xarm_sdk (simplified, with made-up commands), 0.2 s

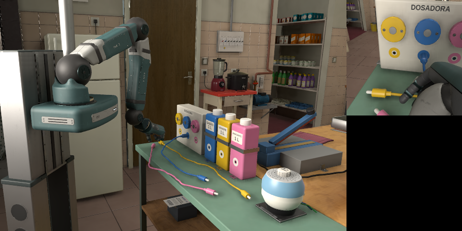R 214 433 50, -28 55 -79, 89 45 0, 16, tips 16 25 125, 15 69 125, 6 43 74. Base. Camera 605 -914 488, -21 95 -22, 98 22 1
arm.set_servo_cartesian([214.4, 433.3, 49.6, 179.9, -38.1, 116.6])
arm.set_gripper_position(143)
arm.move_thumb(15.8, 25.1, 124.8)
arm.move_index(15.3, 69.0, 125.4)
arm.move_middle(6.1, 43.4, 74.2)
base.move(0.0, 0.0, 0.0)

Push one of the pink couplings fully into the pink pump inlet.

arm.set_servo_cartesian([212.1, 436.9, 44.5, 179.9, -38.1, 117.1])
arm.set_gripper_position(140)
arm.move_thumb(15.9, 25.4, 124.7)
arm.move_index(15.7, 69.3, 125.5)
arm.move_middle(6.6, 44.0, 74.2)
